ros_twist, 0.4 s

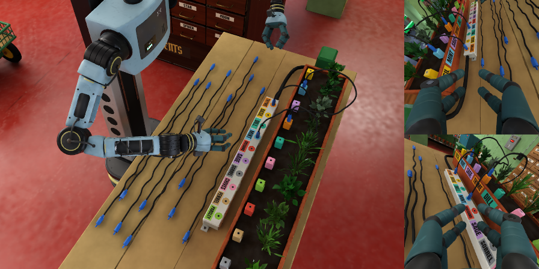R 485 -177 116, 59 71 -38, 79 -42 45, 20, tips 18 -18 131, 19 18 131, -19 18 131, -19 -18 131. L 489 332 149, 29 -75 -59, -92 -5 -39, 23, tips 19 19 131, 19 -20 131, -19 -20 131, -19 20 131. Base. Camera 753 -911 1202, -26 53 -81, 90 43 0

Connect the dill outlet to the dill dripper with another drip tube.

right_twist: {linear: {x: -0.049, y: -0.086, z: -0.022}, angular: {x: -0.57, y: 0.39, z: 0.09}}
right_gripper: {position: 0.020}
right_thumb: {thumb_x: 0.000, thumb_y: 0.000, thumb_z: 0.000}
right_index: {index_x: 0.000, index_y: 0.000, index_z: 0.000}
right_middle: {middle_x: 0.000, middle_y: 0.000, middle_z: 0.000}
right_ring: {ring_x: 0.000, ring_y: 0.000, ring_z: 0.000}
left_twist: {linear: {x: -0.046, y: 0.007, z: -0.046}, angular: {x: 0.49, y: 0.21, z: 0.06}}
left_gripper: {position: 0.023}
left_thumb: {thumb_x: 0.000, thumb_y: 0.000, thumb_z: 0.000}
left_index: {index_x: 0.000, index_y: 0.000, index_z: 0.000}
left_middle: {middle_x: 0.000, middle_y: 0.000, middle_z: 0.000}
left_ring: {ring_x: 0.000, ring_y: 0.000, ring_z: 0.000}
cmd_vel: {linear: {x: 0.000, y: 0.000}, angular: {z: 0.000}}
